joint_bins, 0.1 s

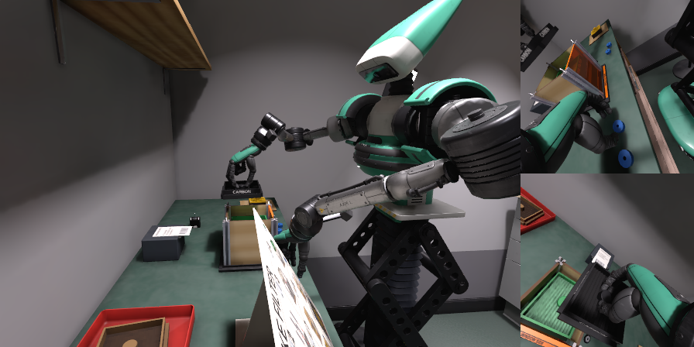R joints 67 43 -66 120 44 -91 65, 467 -98 227, -1 -2 -100, 100 1 -1, 18, tips 16 32 123, 23 65 125, 7 66 125, -10 42 56, -22 42 51. L joints 89 65 -121 122 86 -28 -25, 333 130 55, 0 0 -100, -26 96 0, 37, tips 15 -21 124, 24 -73 125, 6 -73 125, -10 -40 66, -21 -39 60. Torso joints 366. Base. Camera 479 788 450, -8 -98 -21, -100 8 0

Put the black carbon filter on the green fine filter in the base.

129 117 124 126 124 122 135 10 128 128 128 128 128 128 128 128 128 128 128 128 128 128 128 129 128 128 129 128 127 128 100 128 128 128 128 128 128 128 128 128 128 128 128 128 128 128 127 128 128 128
